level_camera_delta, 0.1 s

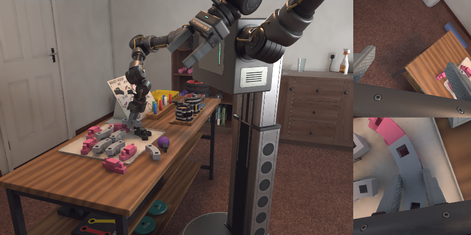R -247 515 1534, -35 92 19, 50 1 87, 33. L 8 76 740, -74 66 -11, -33 -21 92, 110. Base. Camera 597, 0 31 95, 100 0 0

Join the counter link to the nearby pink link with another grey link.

R500503500500500500467 L500500500 B500500500
